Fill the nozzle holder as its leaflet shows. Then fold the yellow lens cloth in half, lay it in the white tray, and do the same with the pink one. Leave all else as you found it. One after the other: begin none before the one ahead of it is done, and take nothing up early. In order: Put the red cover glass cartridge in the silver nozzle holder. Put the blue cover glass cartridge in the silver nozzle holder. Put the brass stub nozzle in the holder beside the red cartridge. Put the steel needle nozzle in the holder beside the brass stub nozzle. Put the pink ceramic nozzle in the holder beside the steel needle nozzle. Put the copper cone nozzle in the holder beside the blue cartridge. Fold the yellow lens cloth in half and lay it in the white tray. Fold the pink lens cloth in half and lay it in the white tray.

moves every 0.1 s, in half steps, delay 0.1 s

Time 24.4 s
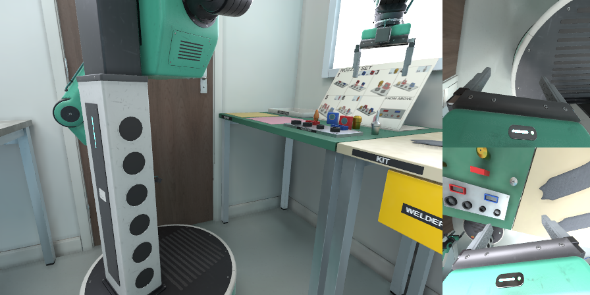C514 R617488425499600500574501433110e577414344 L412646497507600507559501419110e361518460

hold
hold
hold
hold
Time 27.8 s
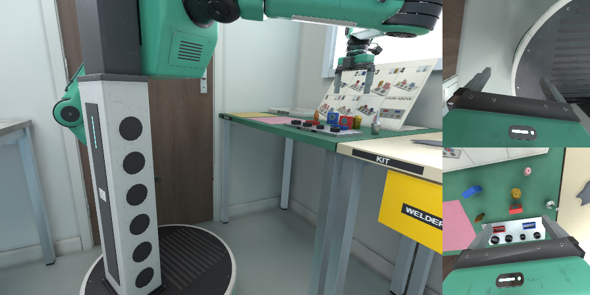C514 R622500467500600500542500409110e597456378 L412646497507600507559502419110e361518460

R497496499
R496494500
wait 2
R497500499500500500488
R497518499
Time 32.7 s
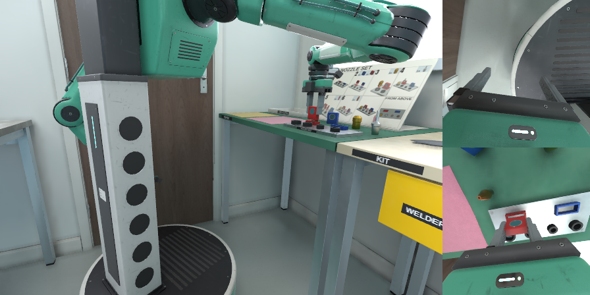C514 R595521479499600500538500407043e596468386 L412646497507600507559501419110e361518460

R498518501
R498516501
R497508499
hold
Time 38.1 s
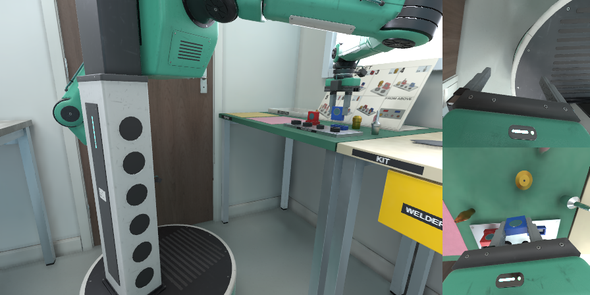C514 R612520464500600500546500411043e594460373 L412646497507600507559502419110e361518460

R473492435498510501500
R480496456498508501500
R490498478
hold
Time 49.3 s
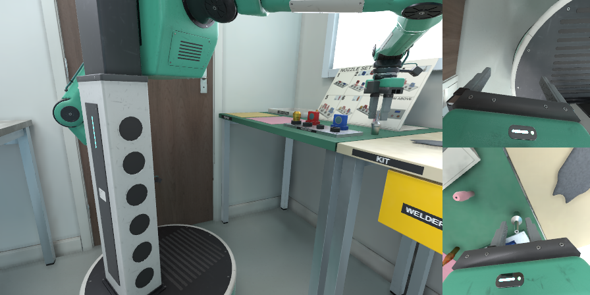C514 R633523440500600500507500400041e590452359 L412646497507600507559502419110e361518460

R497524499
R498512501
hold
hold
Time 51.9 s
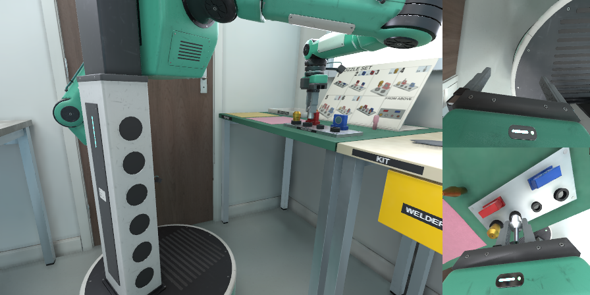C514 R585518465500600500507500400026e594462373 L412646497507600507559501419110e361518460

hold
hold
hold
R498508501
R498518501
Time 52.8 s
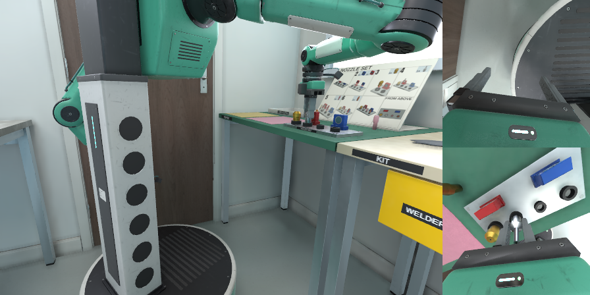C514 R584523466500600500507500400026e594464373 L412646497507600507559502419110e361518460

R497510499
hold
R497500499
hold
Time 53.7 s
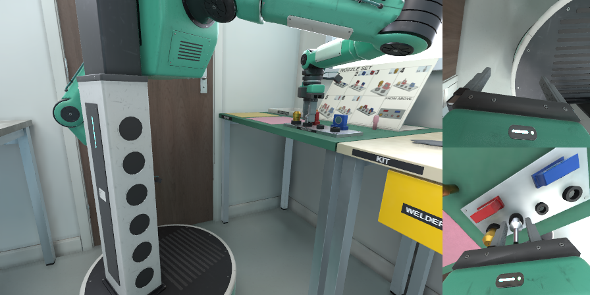C514 R585526466500600500507500400041e593465373 L412646497507600507559502419110e361518460

R498476501
R497454499
R497428499
R502416499
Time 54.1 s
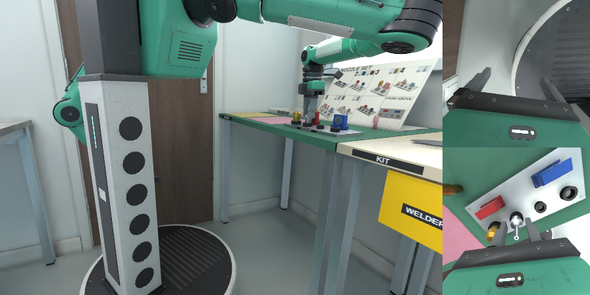C514 R585521466500600500507500400041e594464373 L412646497507600507559502419110e361518460

R530434499
R564464500
R587490498
R593506497
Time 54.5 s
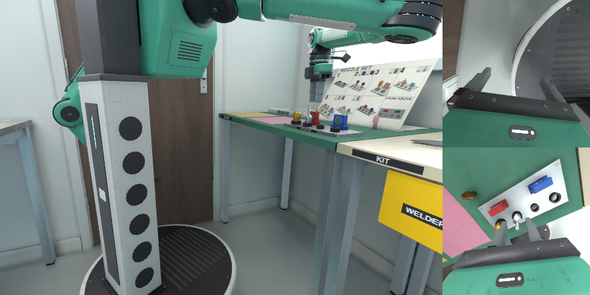C514 R592508466500600500507500400041e595460373 L412646497507600507559501419110e361518460

R596512498e504494509
R596512498499500498503
R596512498
R596514498
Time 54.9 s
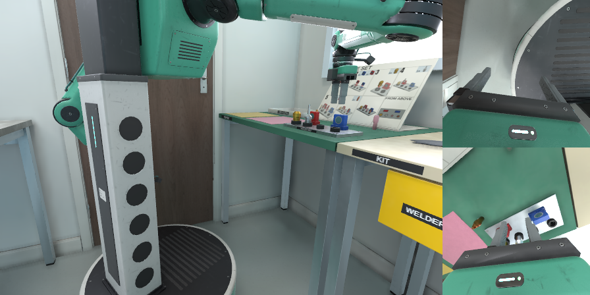C514 R613510466499600500507500400042e596459375 L412646497507600507559502419110e361518460

R597514500
R595514501
R590514499
R582512498
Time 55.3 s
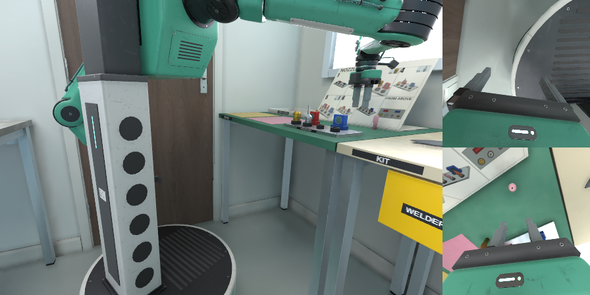C514 R635514466499600500507500400044e597461381 L412646497507600507559502419110e361518460

R564508500
R542504501
R520502500
hold
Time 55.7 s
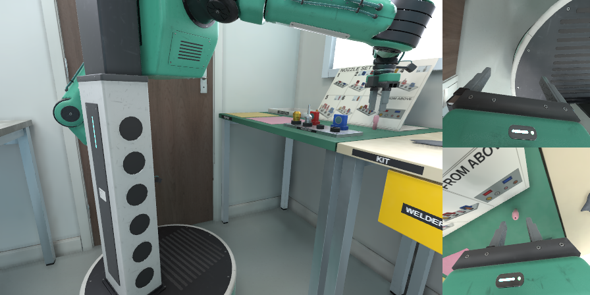C514 R649516465500600500507500400044e598462388 L412646497507600507559502419110e361518460

R498498501502500499500
hold
R498500501500500500494
R496514502
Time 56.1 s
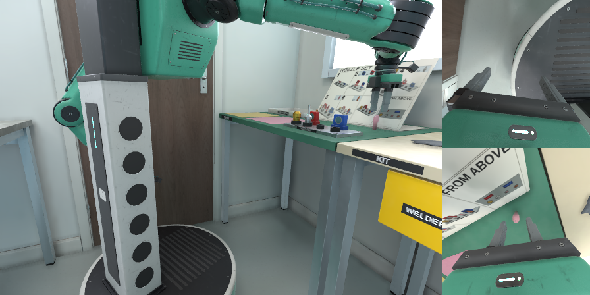C514 R650517465500600500507500400044e598462388 L412646497507600507559502419110e361518460

R495530502500500500490
R496540502
R498540501
R497532499e499506503
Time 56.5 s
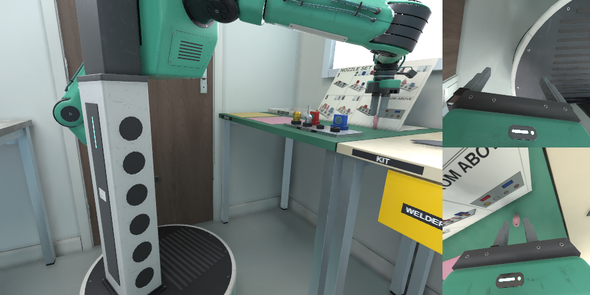C514 R650523466500600500507500400032e598464388 L412646497507600507559502419110e361518460

R497524499
R497510499
hold
hold
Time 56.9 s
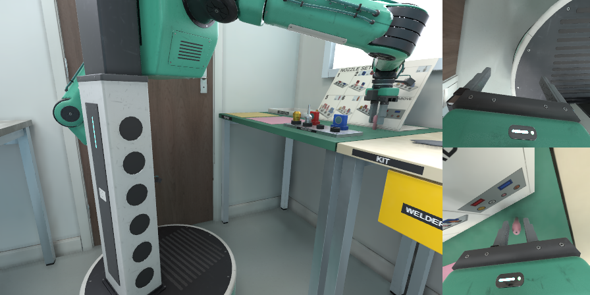C514 R650529466500600500507500400032e598466389 L412646497507600507559502419110e361518460

R498496501500500500476
hold
hold
R497498499
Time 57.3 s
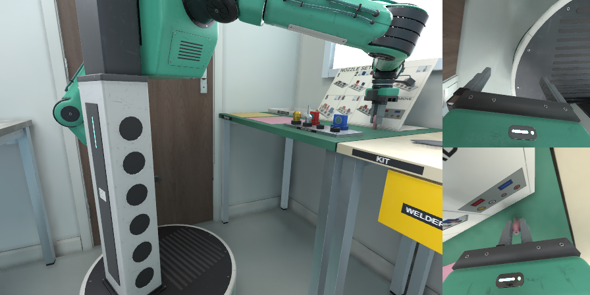C514 R650528466499600500507500400017e598466389 L412646497507600507559502419110e361518460

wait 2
R496476500
R488456497
R460450490
R431456483
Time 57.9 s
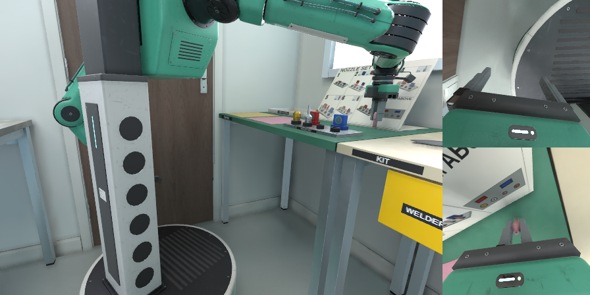C514 R649524465500600500507500400017e598464388 L412646497507600507559502419110e361518460

R414460480
R407464479500500500500
R407468479
R404468478
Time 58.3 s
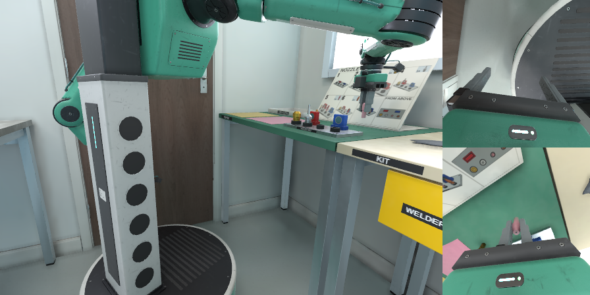C514 R633516461500600500507500400017e596460376 L412646497507600507559502419110e361518460

R404468478
R403474476
R403486476
R404500478
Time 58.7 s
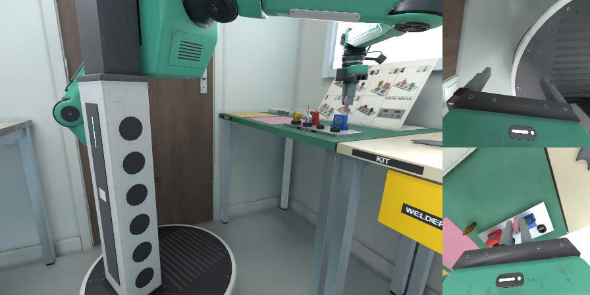C514 R612510456501600500507500400017e592455365 L412646497507600507559502419110e361518460

R414522480
R429540484e491490480
R449542488
R468530493
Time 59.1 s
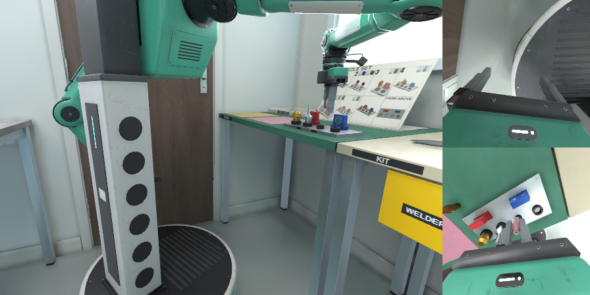C514 R595514452500600500507500400017e590452359 L412646497507600507559502419110e361518460

R483516497
hold
hold
hold
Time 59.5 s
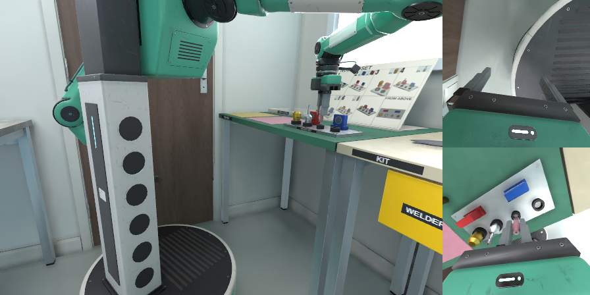C514 R590519451500600500507500400017e589453358 L412646497507600507559502419110e361518460

hold
R499508503
R499518503
R498522501
R498518501
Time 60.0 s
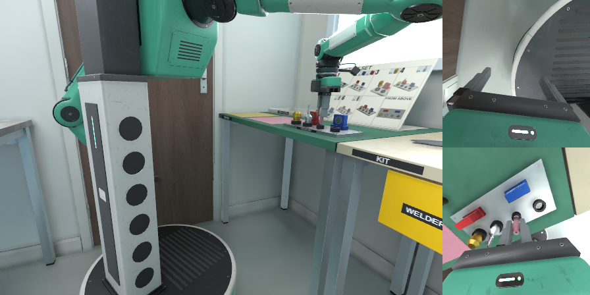C514 R591521451500600500507500400017e589453359 L412646497507600507559502419110e361518460

R498518501
R498516501
R497508499
R497502499
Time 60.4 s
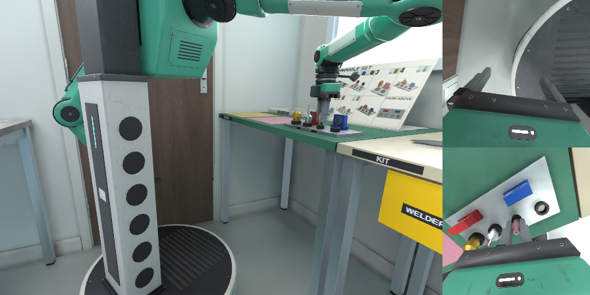C514 R591525451500600500507500400017e589455359 L412646497507600507559502419110e361518460

hold
hold
R497502499498500501515
hold
hold
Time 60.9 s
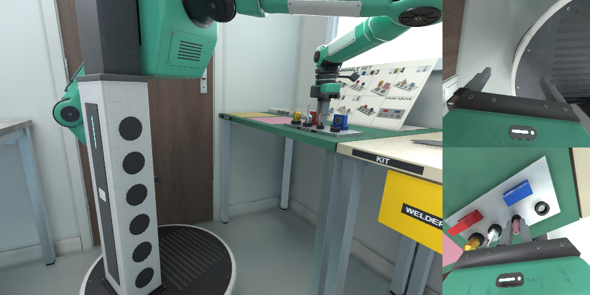C514 R591525451500600500507500400023e589455359 L412646497507600507559502419110e361518460

hold
R498484501
R498462501
R497438503
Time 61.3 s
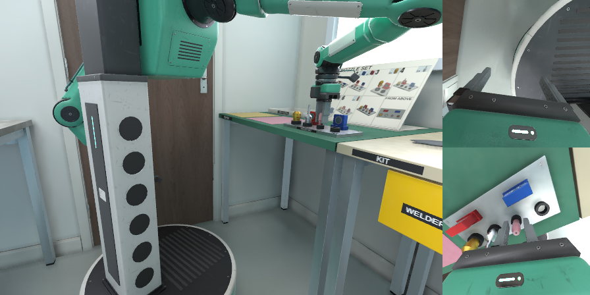C514 R591525451499600500507500400032e589455359 L412646497507600507559502419110e361518460

R499416507
R506424528500500500506
R516452561
R526486587500500500503
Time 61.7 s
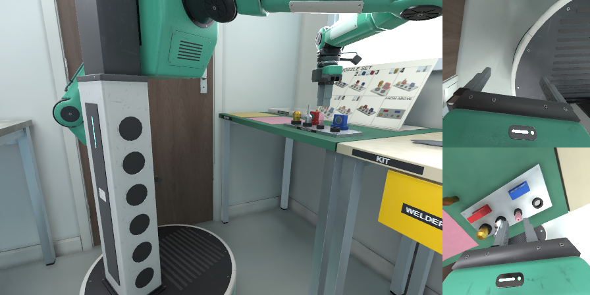C514 R592510454500600500507500400038e591453361 L412646497507600507559502419110e361518460

R531506598
R529512597499500498503e525538599
R528514595e520530597
R528514595502500499503
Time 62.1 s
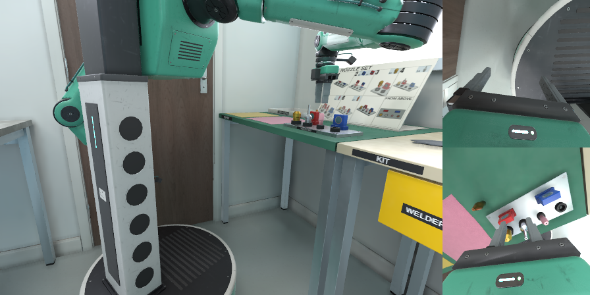C514 R598510474499600500507500400044e597463381 L412646497507600507559502419110e361518460

R528516591
R524512577
R517508556
R510504533
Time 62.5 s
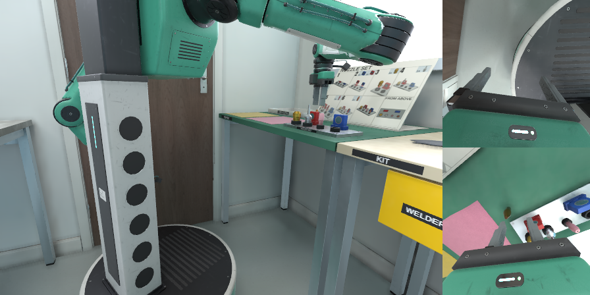C514 R604513493499600500507500400047e599468401 L412646497507600507559501419110e361518460

R503500512
hold
hold
R497520499500500500496
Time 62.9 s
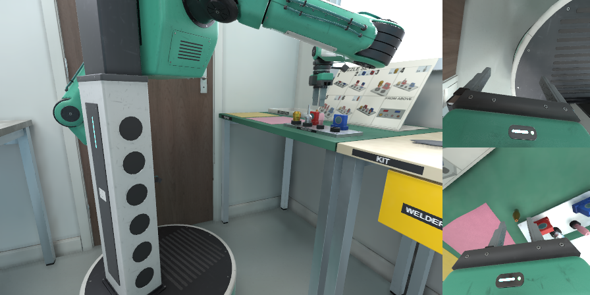C514 R606514497500600500507500400047e599469405 L412646497507600507559501419110e361518460

R497542499500500500490
R497554499
R497554499
R497544499
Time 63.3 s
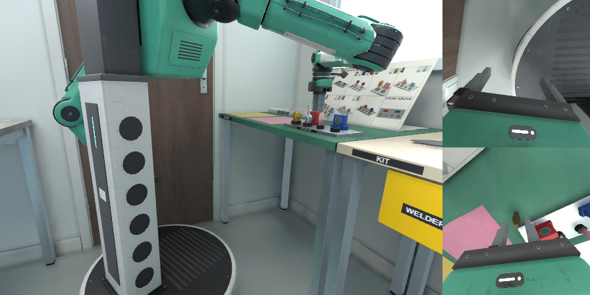C514 R606522497500600500507500400037e598472404 L412646497507600507559501419110e361518460

R497532499
R497514499
hold
R498498501
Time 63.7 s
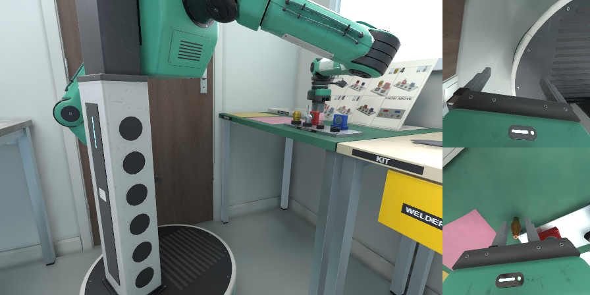C514 R605529497500600500507500400037e597475404 L412646497507600507559501419110e361518460

R498498501499500498473
hold
R497498499500500500500
hold
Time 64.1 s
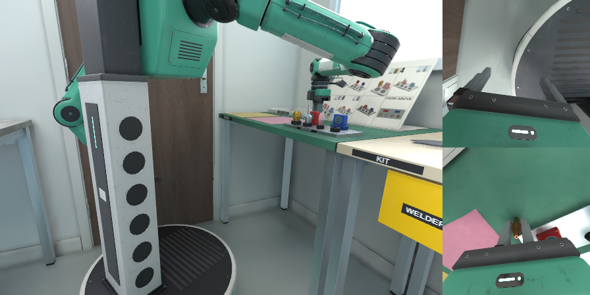C514 R605529497500600500507500400021e597475405 L412646497507600507559501419110e361518460

hold
hold
R499476498e506486499
R496454491e509476491
R492438468
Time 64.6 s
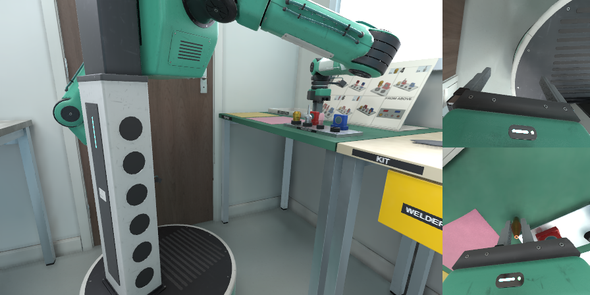C514 R605528497500600500507500400021e597474404 L412646497507600507559501419110e361518460

R489434441
R488436424
R485446414
R483460409
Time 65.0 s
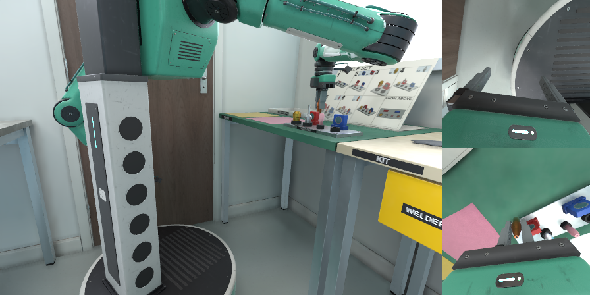C514 R604514486500600500507500400021e598467393 L412646497507600507559501419110e361518460

R483474404
R483486400
R483496400
R481504401
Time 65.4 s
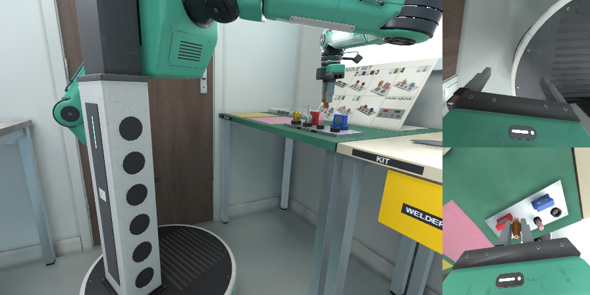C514 R601509465500600500507500400021e595459373 L412646497507600507559501419110e361518460

R483512404
R485528413
R486540425
R489536448
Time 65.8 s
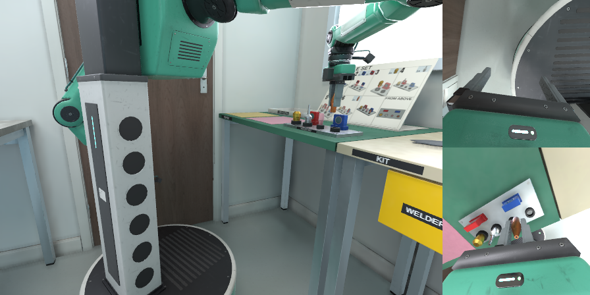C514 R598512444500600500507500400021e586447353 L412646497507600507559502419110e361518460

R493526466
R497512484
R498502495
hold
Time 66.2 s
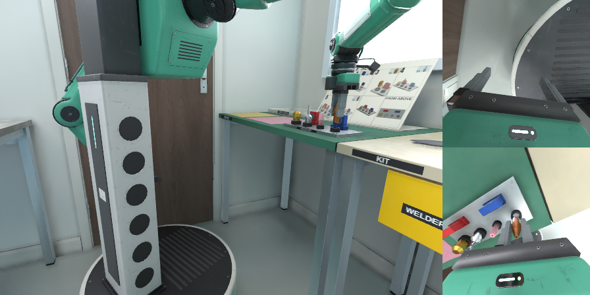C514 R597518436500600500507500400021e583442347 L412646497507600507559502419110e361518460

hold
R498508501
R498518501
R498518501
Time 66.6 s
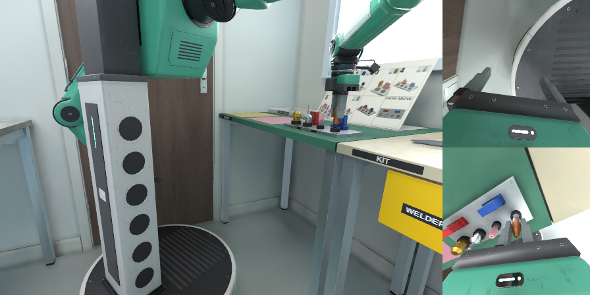C514 R596520436500600500507500400021e583442347 L412646497507600507559502419110e361518460

R500514500
R498512501
R498512501
R498512501
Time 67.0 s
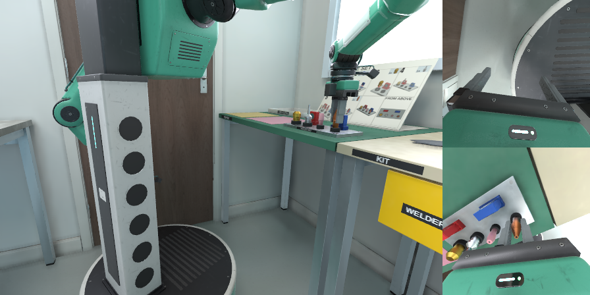C514 R597524436500600500507500400021e583443348 L412646497507600507559502419110e361518460

R498512501
R498506501
hold
hold
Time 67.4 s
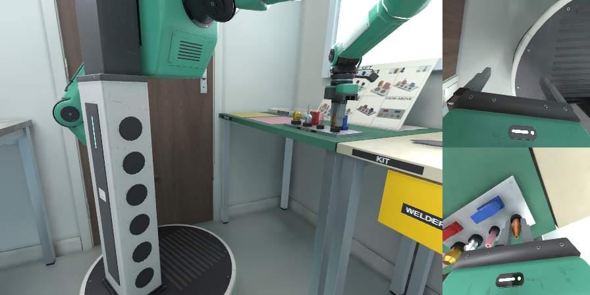C514 R597526436500600500507500400021e583444348 L412646497507600507559502419110e361518460

hold
R497500499500500500515
hold
hold
hold
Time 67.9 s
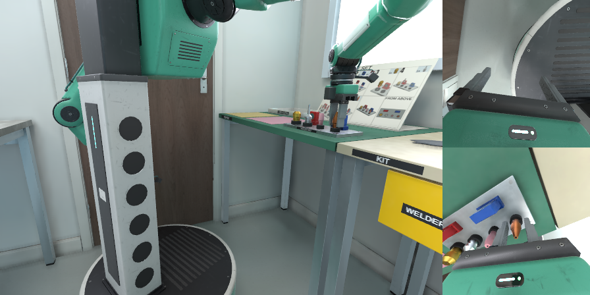C514 R597526436500600500507500400036e583444348 L412646497507600507559502419110e361518460

R498494501 L501496502
R498480501 L509482511501496497500
R498464501 L520462524501492497495
R497446499 L533440538501488497500
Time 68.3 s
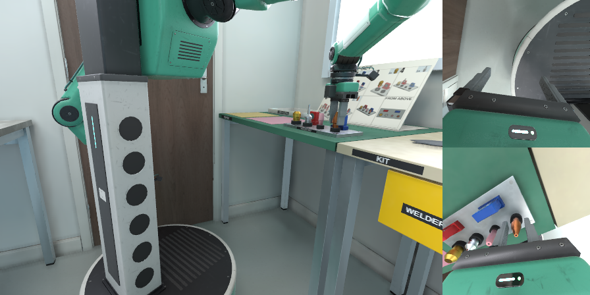C514 R597524436500600500507500400036e583444348 L413643499508599507560501420107e360518459

R495432502 L541426547502484495497
R483432512500494500500 L544418553504482494500
R470444525500486500500 L544416554504482494497
R455462540500480500500 L546416554502482495500
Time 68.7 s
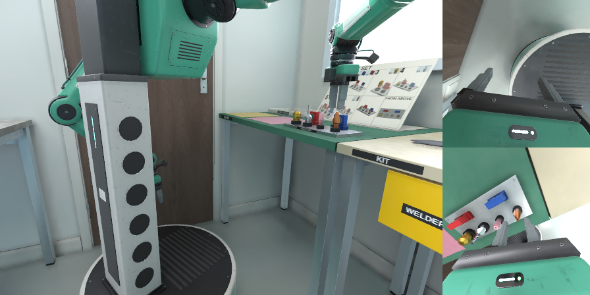C514 R595511438500600500510500401036e582441347 L422627509510599510569500428099e359516457

R444478550500478500503 L546416554502482495497
R443486552502476499500e527534545 L546418554504484494500
R446490551502474499500 L544418554504484494497
R454494549501472497500 L546418554501482493500
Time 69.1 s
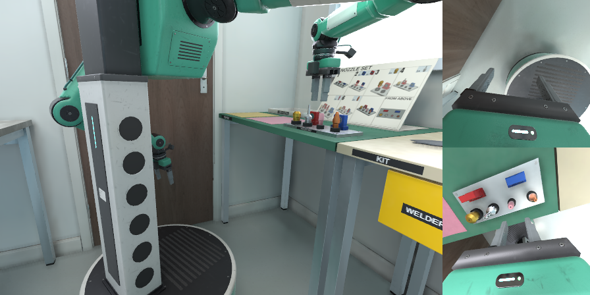C514 R584506448500600501527501404039e587447354 L432609521512598513578499437093e362517456

R457500550500472500500 L546416554501482493496
R458504558500474500500 L544418554504482494500
R454508567502476499500 L544416554504482494497
R452510568502476499500 L546418554502482495500
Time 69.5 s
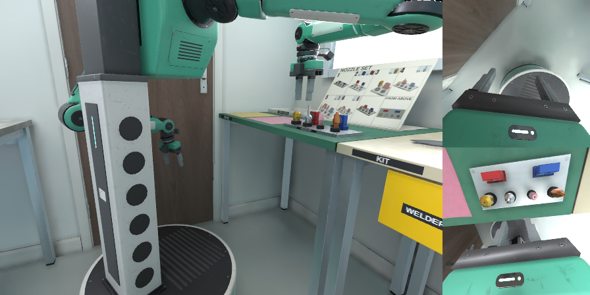C514 R574507460501600501546501411039e593457367 L442590532515597517586496449086e368521457

R452508568502472499500 L549418555502482495497
R453508572502472499500 L551420554504482494500
R455508571500472500500 L553420553504484494497
R460508571500472500500e506528592 L554422552502484495500
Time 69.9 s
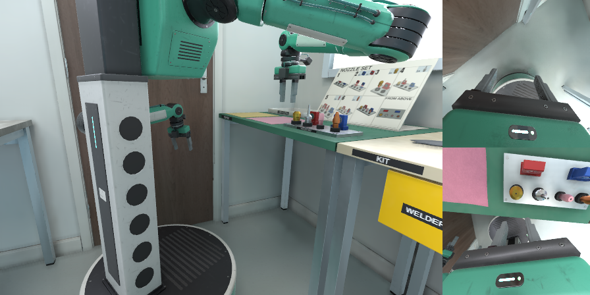C514 R564509475500600502563502423039e597467386 L453572544517596521592493461080e381529462

R461508575502472499503e504522591 L557422553501482493497
R467508577502472499500 L561426552502480490500
R473508576502472499500 L562428549502482490496
R476508577502472499500 L564426550500482491500
